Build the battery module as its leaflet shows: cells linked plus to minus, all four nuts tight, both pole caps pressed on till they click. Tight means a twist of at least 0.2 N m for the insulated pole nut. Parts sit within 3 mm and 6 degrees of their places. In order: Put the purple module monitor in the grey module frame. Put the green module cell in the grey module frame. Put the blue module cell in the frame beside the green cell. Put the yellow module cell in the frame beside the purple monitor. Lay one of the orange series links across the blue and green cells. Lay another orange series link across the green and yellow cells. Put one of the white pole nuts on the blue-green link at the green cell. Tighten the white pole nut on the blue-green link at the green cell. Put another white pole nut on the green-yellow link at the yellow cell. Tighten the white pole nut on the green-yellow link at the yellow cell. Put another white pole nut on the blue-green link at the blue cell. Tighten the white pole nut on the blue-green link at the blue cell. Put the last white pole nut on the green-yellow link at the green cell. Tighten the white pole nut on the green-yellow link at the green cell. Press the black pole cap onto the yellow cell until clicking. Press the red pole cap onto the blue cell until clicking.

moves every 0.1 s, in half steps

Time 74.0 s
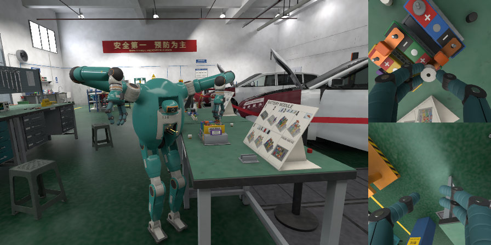C511 R418545484502595469542527586032t500475646i512524647m488524647e351486539 L558559580498600498568503574018t500518645i512483646m488483646e587492650

Lt500492497i500507498
Lt500491497i500508498m500506498
L502502499499526498500t500489496i500509497m500507498
L504500498499574498500
L503500496497606499500
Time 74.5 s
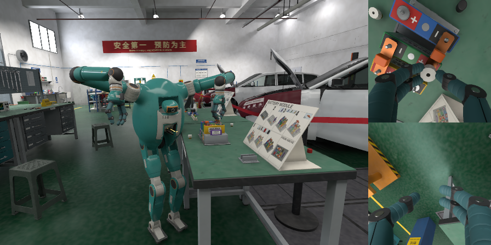C511 R418545484502595469542527586032t500475646i512524647m488524647e352486539 L558559580498600499589502545017t500517645i512483647m488483646e587492650

L503500496496616497500
L501500497496618497500e500502496
L500500496498618496500
L500500496498618496500
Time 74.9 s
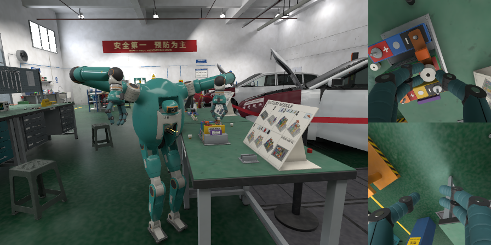C511 R418545484502595469542527586032t500475646i512524647m488524647e352486539 L558559580499600499591501458017t500517645i512483647m488483646e587494649

L500500496499616498500t500491497
L500500496499616498500e501502497
L501500497499616498500
L499500498499616498500
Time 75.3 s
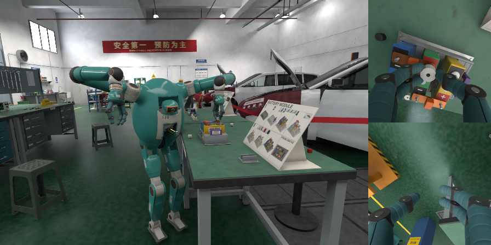C511 R418545484502595469542527586032t500475646i512524647m488524647e351486539 L558559580500600500526500403017t500517645i512483647m488483646e587495648

L499500498499616498500
L499500498497618499500t500492497i500508497
L499500498498618501500m500507498e500502500
L499500498498616501500
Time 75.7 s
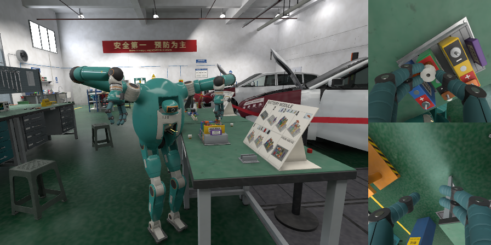C511 R418545484502595469542528586032t500475646i512524647m488524647e351486539 L557559580500600500441500419017t500517645i512483646m488483646e588497647

L500500500498616501500
L500500500498618501500
L500500500497618499500e500502500
L500500500497618499500
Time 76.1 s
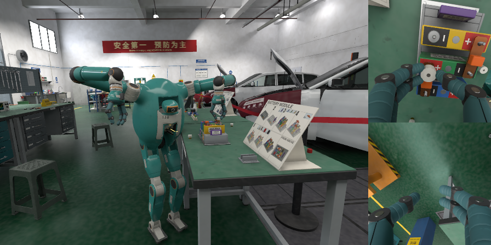C511 R418545484502595469542527586032t500475646i512524647m488524647e352486539 L557559580500600500400500494017t500518645i512483646m488483646e588498648

L500500500500618500500
L503500501500616500500
L503500501498616501500e499500503
L503500501498618501500
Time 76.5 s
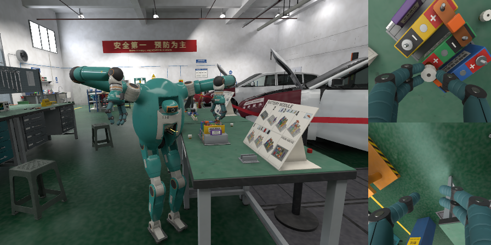C511 R418545484502595469542527586032t500475646i512524647m488524647e351486539 L557559580500600500432500574018t500518645i512484646m488484646e588499648

L503500501500618500500t500490496
L502500499500616500500t500495498i500504499m500503499
L502498499500616500500t500501500i500501500m500501500
L503496501500564500500t500501500i500498500m500498500
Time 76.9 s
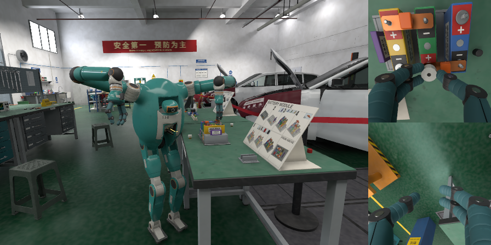C511 R418545484502595469542527586032t500475646i512524647m488524647e351486539 L557559580500600500509500600019t500520645i512483647m488483646e589501648

L500496500500470500500t500502500i500497500m500497500e498490501
L498496501500406500500t500503500i500497500m500496500
L497498499500386500500t500502500i500498500
L497500499500382500500i500498500
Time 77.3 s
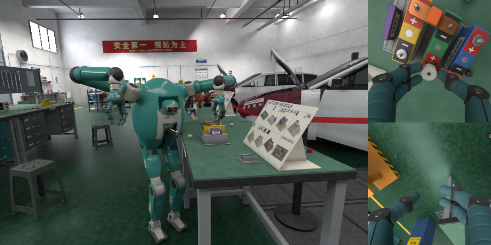C511 R418545484502595469542527586032t500475646i512524647m488524647e351486539 L557558580500600500445501583025t500522645i512480647m488480646e588500648

L499500498500384500500m500498500e499490498
L499500498501384502500
L499500498501384502500t500501500i500499500
L499500498502384499500
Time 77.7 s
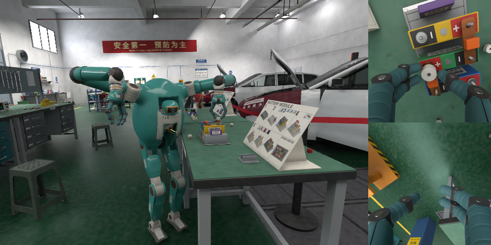C511 R418545484502595469542527586032t500475646i512524647m488524647e352486539 L557558580500600500401500510027t500523645i512479647m488478647e588498648

L499500498502384499500e498490496
L501500497500384500500
L501500497500384500500
L502500499500382500500
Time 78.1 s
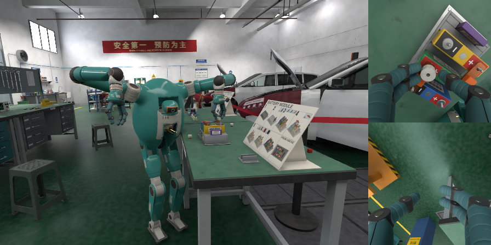C511 R418545484502595469542527586032t500475646i512524647m488524647e352486539 L557558579500600500429500430028t500523645i512478647m488478647e588497647

L502500499502384499500
L502500499502382499500e497488499
L502500499500384500500
L502500499500384500500
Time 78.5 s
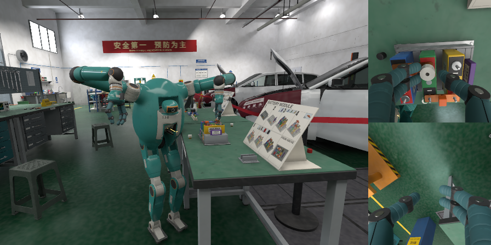C511 R418545484502595469542527586032t500475646i512524647m488524647e351486539 L558558579500600500510500400028t500523645i512478647m488478647e587495648

L503502501500384500500
L503500501500384500500
L501498502502382499500e498488501
L501500502502384499500
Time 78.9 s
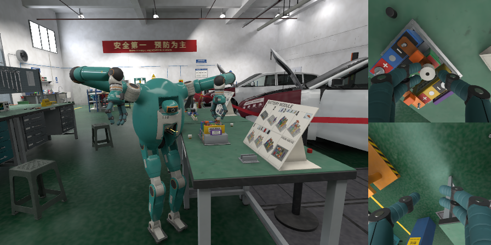C511 R418545484502595469542527586032t500475646i512524647m488524647e352486539 L558558579500600500583500445028t500523645i512478647m488478647e587494648

L501500502500384500500
L501500502500384500500
L499502503500382500500e497488504
L499502503501384502500t500495500i500505500m500505500
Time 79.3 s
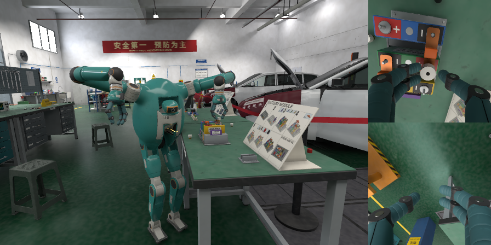C511 R418545484502595469542528586032t500475646i512524647m488524647e352486539 L558558580500600499596500529028t500523645i512478647m488478647e587492648

L499500503501382502500
L501502502502436499500t500495500
L502500499500530500500t500496499i500503499m500503499
L501500497500594500500t500492496i500507497m500506497
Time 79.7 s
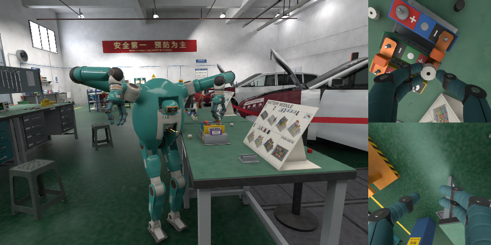C511 R418545484502595469542527586032t500475646i512524647m488524647e352486539 L558558580500600500590500544020t500518645i512481647m488483646e587492648

L501500497500614500500i500508497e501504497
L501500497498616501500t500495498i500507498m500503499
L501498497498616501500t500493497i500508497m500505498
L501498497500618500500t500489496i500511496m500508498
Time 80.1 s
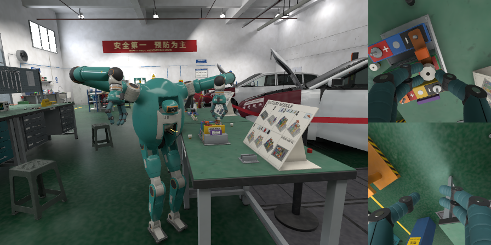C511 R418545484502595469542527586032t500475646i512524647m488524647e351486539 L558558580500600500591500459018t500517644i512482646m488483646e587494648

L499500498499616498500i500512496m500509497e501502497
L499498498497616499500t500488496i500513496m500510497
L499498498498618501500
L500498500500616500500t500489496m500509497
